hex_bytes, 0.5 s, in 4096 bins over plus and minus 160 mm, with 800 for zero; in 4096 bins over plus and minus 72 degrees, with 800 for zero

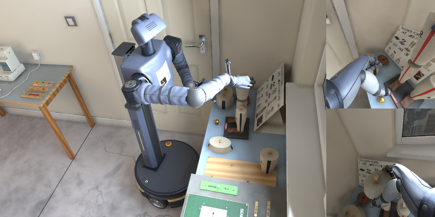R 311 1110 1364, 15 70 70, 98 0 -20, 89, tips 15 -7 124, 21 97 124, 4 97 126, -13 92 121, -27 88 109. L 162 1262 1424, 57 77 -29, -45 0 -89, 77, tips 15 -1 125, 21 -92 126, 4 -93 126, -13 -93 122, -28 -94 108. Base. Camera 1477, -10 68 73, 99 15 0

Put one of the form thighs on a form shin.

7D17FF82980080080039D80080080080080080080080080080080080080080080080080080080080080033B800800800800800800800800800800800800800800800800800800
